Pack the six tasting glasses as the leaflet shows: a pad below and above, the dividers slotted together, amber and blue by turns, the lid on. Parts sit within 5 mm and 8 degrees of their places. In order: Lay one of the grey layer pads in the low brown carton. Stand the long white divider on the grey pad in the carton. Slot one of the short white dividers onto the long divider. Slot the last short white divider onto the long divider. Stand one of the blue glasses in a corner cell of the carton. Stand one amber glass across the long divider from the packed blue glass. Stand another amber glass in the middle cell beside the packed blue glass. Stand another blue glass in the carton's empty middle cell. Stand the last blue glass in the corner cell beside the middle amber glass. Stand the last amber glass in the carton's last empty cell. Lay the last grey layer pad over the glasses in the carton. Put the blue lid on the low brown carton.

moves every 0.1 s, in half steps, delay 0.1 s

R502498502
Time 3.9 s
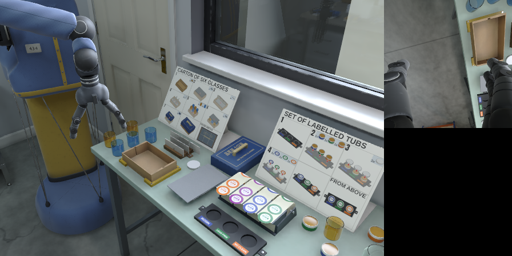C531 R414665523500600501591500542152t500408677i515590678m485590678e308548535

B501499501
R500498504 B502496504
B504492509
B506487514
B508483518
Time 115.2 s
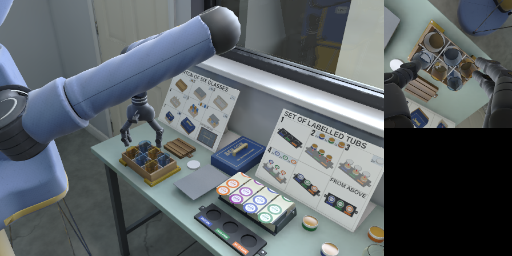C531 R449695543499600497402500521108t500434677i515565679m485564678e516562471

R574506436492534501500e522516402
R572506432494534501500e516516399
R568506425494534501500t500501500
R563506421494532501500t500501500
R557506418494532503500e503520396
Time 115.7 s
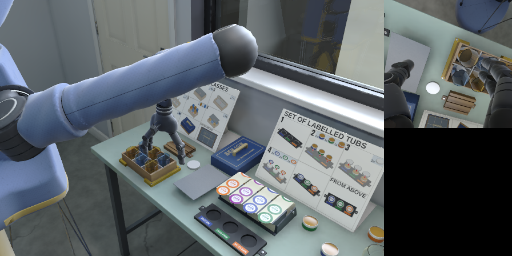C531 R473698524494599491416499554138t500419677i515579679m485579678e521566443

R551504418494530503500e499518394
R543504421494528503500e496520401
R529504438494522501500e496518425
R517502459496514500500e496514452
R508498481498506500500e496506474
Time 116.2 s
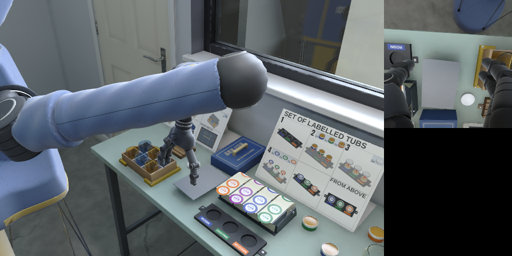C531 R486700502487599489434499575137t500419677i515579679m485579678e521571416

hold
hold
hold
R505508506502500496500
R515520513504500494500
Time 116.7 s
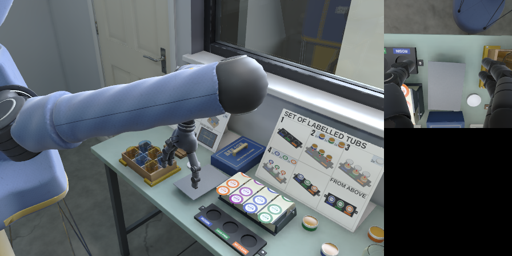C531 R488700500487598489436500577137t500419677i515579679m485579678e521571412

R528532524507500491500
R538540531509502489500
R539544533509500487500e509526511
R539544533511500487500e507526511
R528546526509500489500
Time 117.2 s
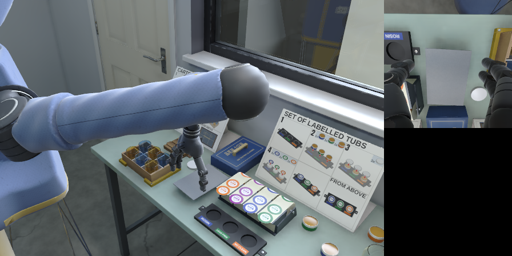C531 R496709506494600495436500577137t500419677i515579679m485579678e523577416

R517544513507500493500
R507540507
R500530502
R496516502
R496502502500500498500
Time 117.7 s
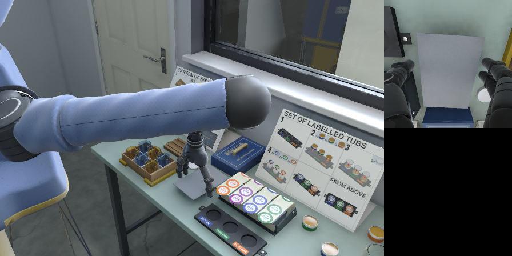C531 R501721510499600499436500577137t500419677i515579679m485579678e525584418

hold
hold
hold
hold
R498498500t500505500i500496500m500495500
R498500502
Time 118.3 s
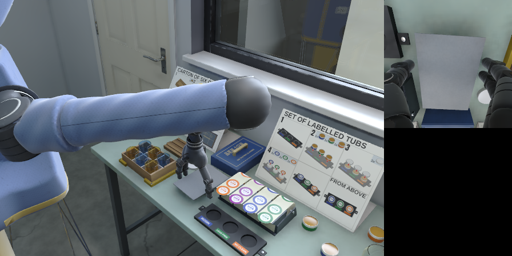C531 R501722510500600499436500577137t500419677i515579679m485579678e525585419

hold
Rt500502500i500496500m500495500
R498496500t500502500
Rt500502500i500496500m500495500
Rt500503500i500496500m500495500
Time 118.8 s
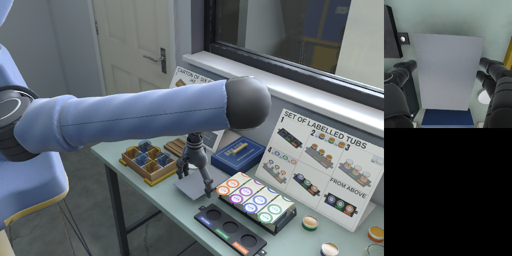C531 R501722510500600499436500577125t500425677i515573679m485572678e525585419

Rt500498500m500501500
Ri500496500m500501500
Rt500503500i500499500m500497500
Rt500509501i500498501m500494501
Rt500512501i500496501m500491501
R498494500i500494501
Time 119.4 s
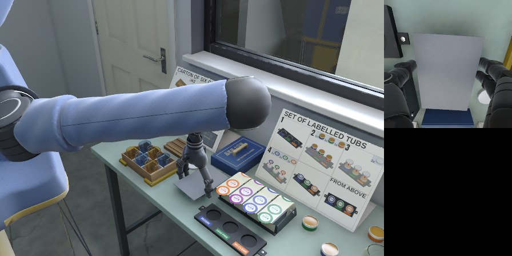C531 R501722510500600500436500577123t500425677i515570678m485570678e525585419

R498478500t500510501i500492501m500491501
R496460502e495478488
R494440501500498500500e489462487
R492432503500496500500
R487446509500488500500
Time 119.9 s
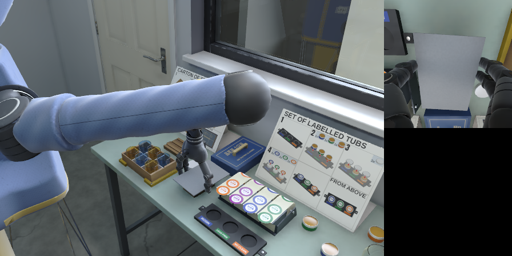C531 R501715510500600500436500577120t500427677i515570679m485570678e524580417

R481468514500480500500
R472484522498474500500
R468490525498468500500
R464492527500464500500
R462492527500464500500e501488536
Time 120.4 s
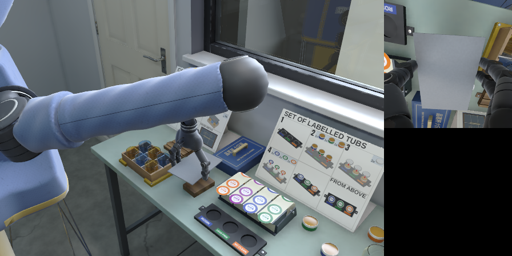C531 R495706515500600500421501562120t500427677i515570679m485570678e523574422

R464492527500464500500
R464492527500462500500
R464494525500464500500
R464494527500464500500
R464494527500464500500e499492538
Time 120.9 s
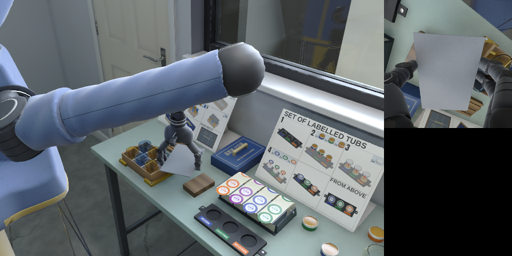C531 R486705522501600500405501530120t500427677i515570679m485570678e523571433

R462492527500464500500e497490540
R462492527500464500500e497492538
R464492527500464500500e499496532
R464492527500462500500e497496536
R464494527500462502500e495494536
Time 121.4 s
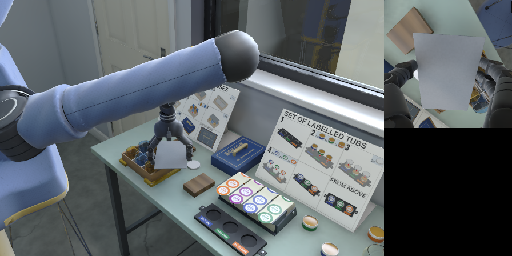C531 R476704529501600500400501496120t500427677i515570679m485570678e522568445

R464494527500464502500
R464492527502464500500
R462492525502464500500
R464492525500464500500
R464494527500464500500
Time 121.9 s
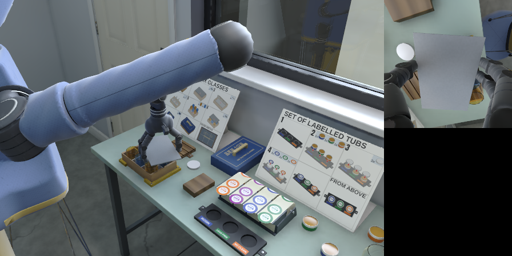C531 R467702536500600501408500461120t500427677i515570679m485570678e520566457

R464494527500466500500e488492543
R468498521500470500500
R474504518500476500500
R483516511500484500500
R492524505500492500500
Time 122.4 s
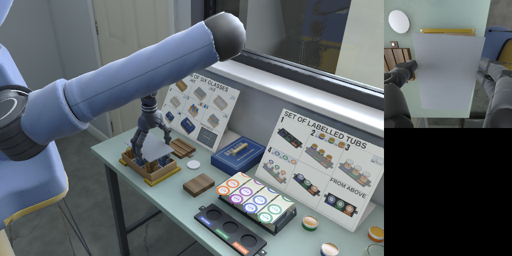C531 R458702542500600500424500435120t500427677i515570679m485570678e517564468

R496518502
hold
hold
hold
hold
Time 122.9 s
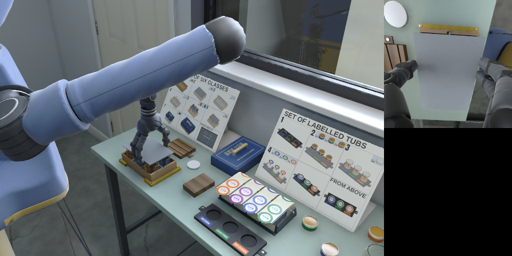C531 R457706543500600500426500432120t500427677i515570679m485570678e518567471

R498510502
R498520502
R498522502498500502500
R496518500
R496510500
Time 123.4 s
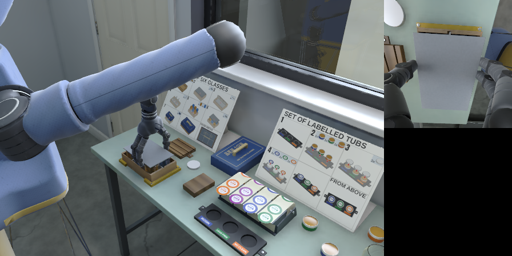C531 R457710543499600499426499433120t500427677i515570679m485570678e518570472

hold
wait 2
R498498500t500505501i500496501m500495501
Rt500501500i500500501m500500501
Rt500498500i500502500m500502500
Rt500497500i500503500m500503500
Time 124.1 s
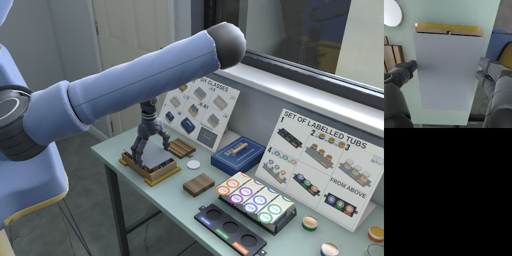C531 R457711543499600499426499433122t500426676i515571679m485571678e519571472

Rt500496500i500504500m500503500
Rt500493500i500508500m500508500
Rt500491500i500510499m500511500
hold
Rt500497500
hold
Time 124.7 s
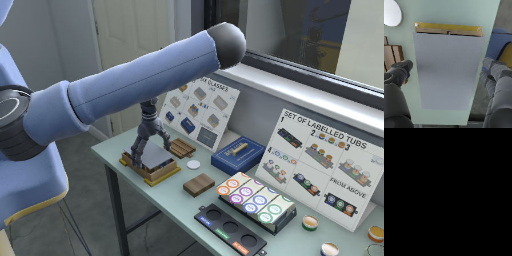C531 R457711543499600499426499433145t500415676i515582678m485583678e519571472

R496494502t500508500i500496500m500496500
R496478502t500515500i500488500m500488500e497482492
R498462500t500512500i500488500
R504458500500496500500t500507500i500489500m500489500
R512464503500492500500t500503500i500489500m500489500
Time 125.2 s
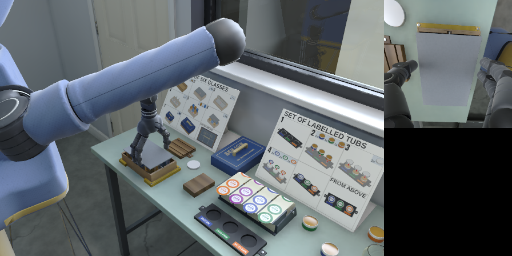C531 R457707543499600499426499433123t500427677i515573678m485574678e518568471

R530478504500484500500t500503500i500488500m500489500
R548490508500476498500t500505500i500488500m500489500
R561494511500470498500t500508500i500488500m500489500e504492470
R571492512500464500500t500509500i500488500m500489500e503490468
R573490512500464500500t500509500i500488500m500489500
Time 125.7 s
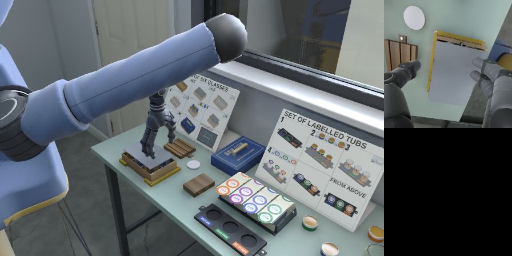C531 R468702545499600500440499420100t500434677i515556678m485558678e518564464

R573490510500464498500t500509500i500488500m500488500
R573490512500462498500t500509500i500488500m500488500
R571492512500462498500t500509500i500488500m500488500
R573492512500464498500t500511500i500488500m500488500e499492486
R573490512500464498500t500512500i500488500m500487500e497488492
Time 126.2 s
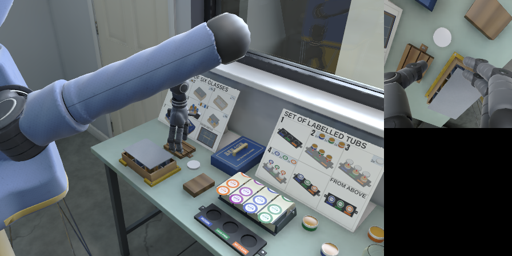C531 R487700548499600499468499405072t500447677i515540678m485542678e518562458

R571490512500464498500t500512500i500494500m500487500e499492494
R571490512500462498500t500512500i500495500m500494500e498496496
R571490510500464498500t500512500i500496500m500495500e498496498
R573490512500464498500i500499500m500499500e507514493
R575490512500462498500t500502499i500496499m500495499e513528491
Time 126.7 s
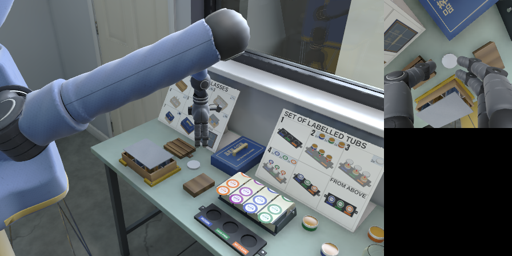C531 R510698552500600499506499400038t500466677i515526678m485526678e517559456

R573492510500462498500t500503500i500498500m500499500
R571492512500464498500t500503499m500498499
R571490512500464498500t500506499i500497499m500497499e505516506
R573490512500462498500t500501500i500499500m500499500e512532503
R573492510500462500500t500502500i500498500m500498500e505520510
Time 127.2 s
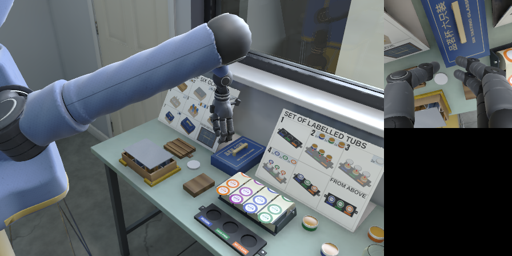C531 R531697555500600500541500409028t500473676i515523678m485523678e519563456

R571492510500464500500t500501501i500502501m500502501e501510518
R563490511500468498500e507526515
R549492510500474498500e507526511
R534494505500482498500m500501500
R516494503
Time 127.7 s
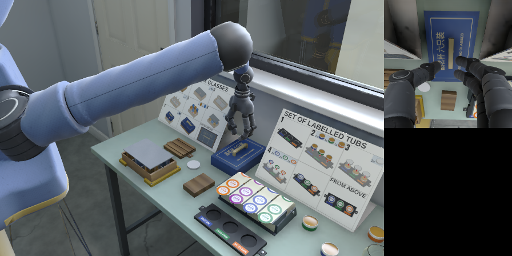C531 R549695558499600500567501426026t500475677i515524678m485523678e520568459

R502496502500498498500
hold
hold
R496508500
R494522500
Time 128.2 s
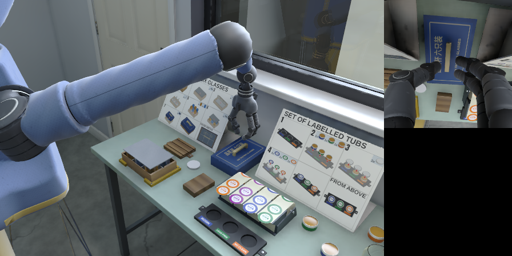C531 R552695558500600500570500429027t500475677i515524678m485524678e520567460

R492540497
R492550495
R492550495
R494542498
R496532500
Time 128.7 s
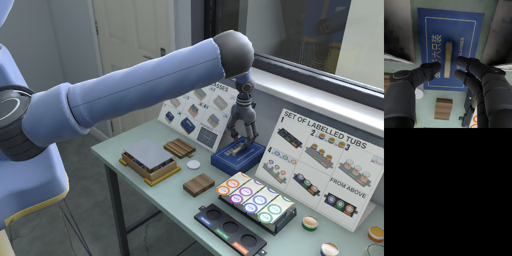C531 R551706557500600500570500429027t500475677i515524678m485524678e522574461

R496524502
R496514502
hold
hold
hold
